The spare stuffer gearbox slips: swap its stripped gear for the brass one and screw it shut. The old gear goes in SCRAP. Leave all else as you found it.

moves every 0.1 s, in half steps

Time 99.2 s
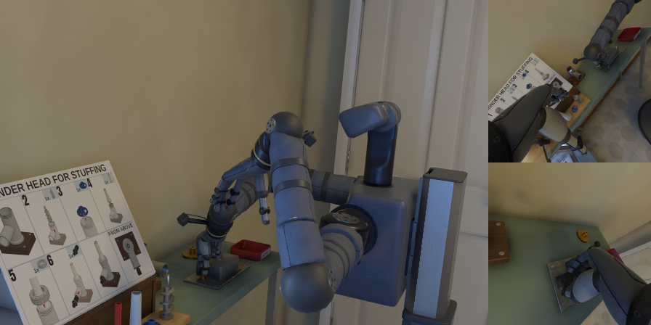C511 R482656661499600499467501594012t515528624i515566625m506543573r490540566l479539559e529597706 L507588570500600500571500430096t515512623i521394624m504394625r487393622l472396602e535600501

R503500501500422500500t502519495i503482494m500500497r500500497l501500497
R503500501500394500500t501517495r500500497l501500497
R501500502500388500500t501518495i503482494m500500497r500500497l501500497
R500500500500386500500m500500497r500500497
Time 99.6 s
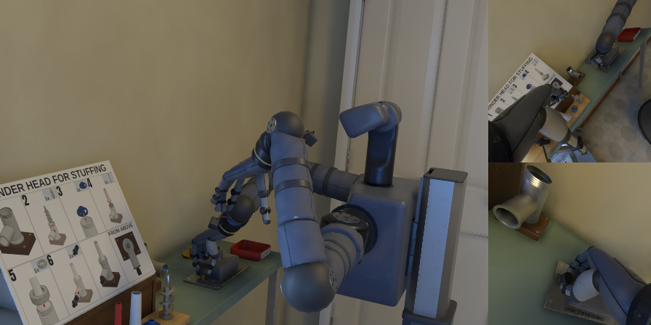C511 R482656661500600500411500545010t516529624i516565625m506543570r490540562l479539555e535592720 L507588570500600500571500430096t515512623i521394624m504394625r487393622l472396602e535600501

R501500502500386500500m500500497l500500498
R501500502498392501500m500500497r500500497l500500498
R501500502498402501500e545494556
R501500502498418501500m500500497r500501497l500501498
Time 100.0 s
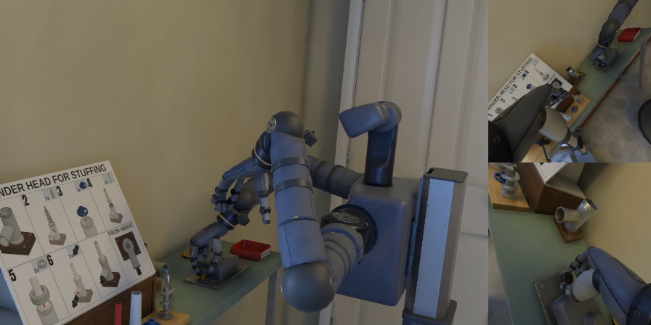C511 R482656661501600500404501472010t517530624i515565625m507544566r490540559l479539553e546592735 L507588570500600500572500430096t515512623i521394624m504394625r487393622l472396602e535600501

R498500501498454501500
R498500501498484501500
Rt500518494m500501498r499501499l500501499
hold
hold
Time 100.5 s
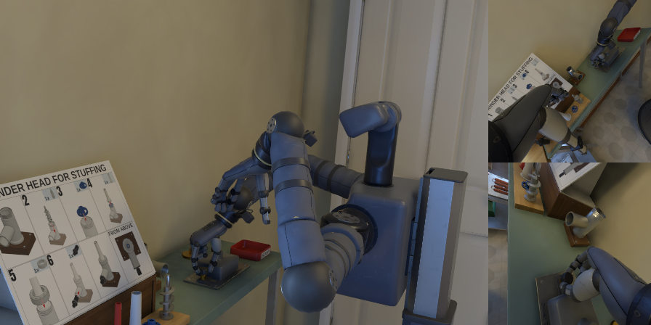C511 R482656661500600500409500459011t517529624i515565625m507544563r490541557l478541552e548591738 L507588570500600500572500430096t515512623i521394624m504394625r487393622l472396602e535600501

R498500501498502501500t499516495i502484495r500501499
R498500501500510500500t499507498i501493498
R500500500500546500500t500499500i500501500r500499500e487516488
R498500501502586499500t500498500i500502500r500499501
